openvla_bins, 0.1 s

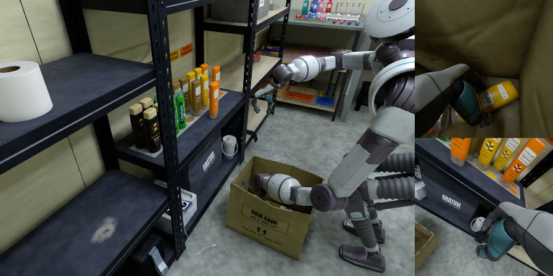R 336 -168 1623, 14 86 49, -87 -13 47, 42, tips 21 27 153, 30 89 155, 6 89 154. L 251 472 1604, -21 65 73, -3 -75 66, 72, tips 21 -12 153, 30 -104 155, 6 -104 155. Base. Camera 1339, 0 -83 -55

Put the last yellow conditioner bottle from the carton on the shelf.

128 128 128 128 128 128 91 128 128 128 128 128 128 128 128 128 128 132 130 128 128 128 148 128 128 128 128 128 128 128 128 128 128 128 128
